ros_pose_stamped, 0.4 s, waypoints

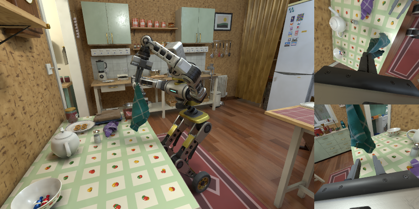R 428 44 917, 44 87 -21, 89 -46 -1, 36. L 493 195 1142, 33 -7 -94, -92 19 -34, 2. Base. Camera 796 983 1268, -45 -84 -31, -87 48 -4
right_pose: {position: {x: 0.4280, y: 0.0438, z: 0.9166}, orientation: {x: -0.665, y: -0.404, z: -0.535, w: 0.330}}
right_gripper: {position: 0.0356}
left_pose: {position: {x: 0.4934, y: 0.1952, z: 1.1418}, orientation: {x: -0.621, y: 0.764, z: -0.134, w: 0.109}}
left_gripper: {position: 0.0018}
base: {forward: 0.0000, left: 0.0000, turn_left: 0.000}

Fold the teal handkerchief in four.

right_pose: {position: {x: 0.4279, y: 0.0440, z: 0.9165}, orientation: {x: -0.665, y: -0.405, z: -0.534, w: 0.330}}
left_pose: {position: {x: 0.4934, y: 0.1952, z: 1.1415}, orientation: {x: -0.621, y: 0.765, z: -0.133, w: 0.109}}
left_gripper: {position: 0.0026}
base: {forward: 0.0000, left: -0.0001, turn_left: 0.000}
